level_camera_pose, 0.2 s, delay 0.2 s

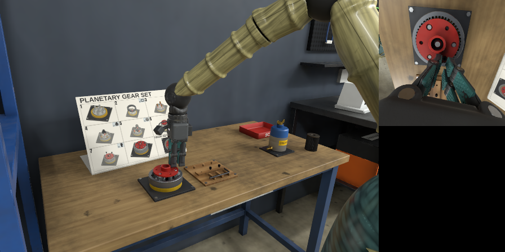R -33 393 819, -1 100 0, -31 0 95, 13. Base. Camera 473, 1 31 95, 100 -3 0
R492598455499600500469500595013 B500500500

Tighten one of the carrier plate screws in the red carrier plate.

R489598458500600499413500549023
